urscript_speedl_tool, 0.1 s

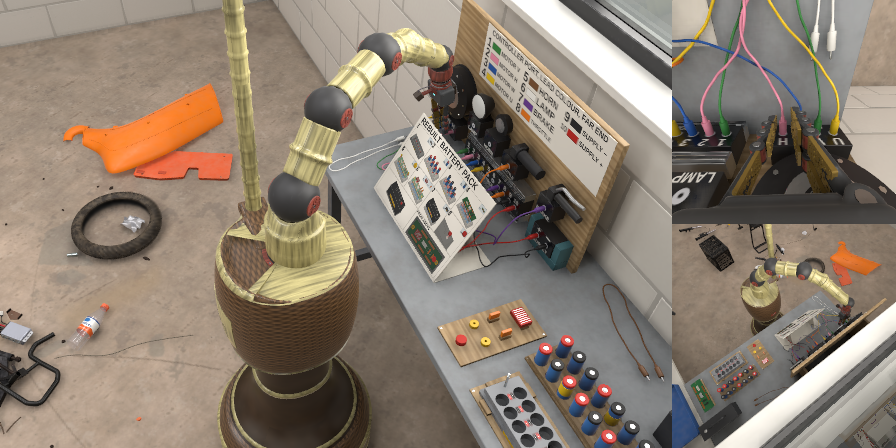R 373 1392 1798, 16 99 6, -40 1 92, 23. Base. Camera 1483, 1 72 69, 100 -1 0

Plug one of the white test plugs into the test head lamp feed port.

speedl(in_tool([0.139, 0.109, -0.085, 0.01, 0.06, -0.09]), a=5)
rq_move(211)
set_base([0.000, 0.000, 0.00])
